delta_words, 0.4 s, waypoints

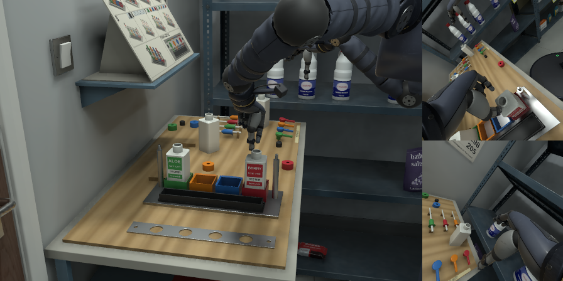R 315 343 1675, -23 91 35, -50 -42 76, 96, tips 15 -12 123, 21 106 124, 4 106 125, -13 107 122, -28 104 102. L 114 436 1145, 0 100 -1, -38 -1 -92, 26, tips 15 -18 124, 15 -73 126, 7 -44 64, -10 -42 57, -22 -41 52. Base. Camera 610, 0 35 94, 100 1 0

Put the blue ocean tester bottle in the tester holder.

R right 0t500500500i500500500m500500500r500500500 L left 25 up 9 away 87 ccw 25 open 7t500504500i500493500m499501509r500501508l501502507 B500500500
